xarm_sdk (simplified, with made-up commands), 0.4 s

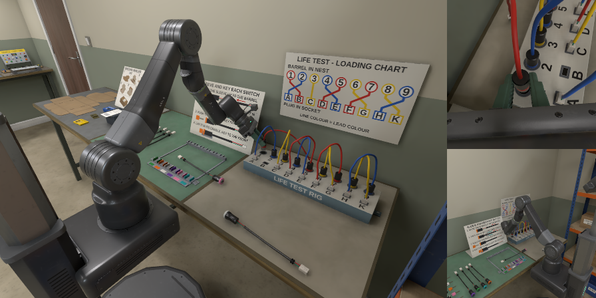R 663 -124 99, 26 -67 -69, -93 -37 0, 22. Base. Camera -143 -591 605, 65 57 -51, 65 -76 -2
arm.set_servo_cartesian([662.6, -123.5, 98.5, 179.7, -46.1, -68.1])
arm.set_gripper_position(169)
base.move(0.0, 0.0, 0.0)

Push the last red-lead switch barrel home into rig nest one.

arm.set_servo_cartesian([662.4, -123.8, 95.9, 179.6, -46.2, -68.1])
arm.set_gripper_position(0)
base.move(0.0, -0.2, 0.0)
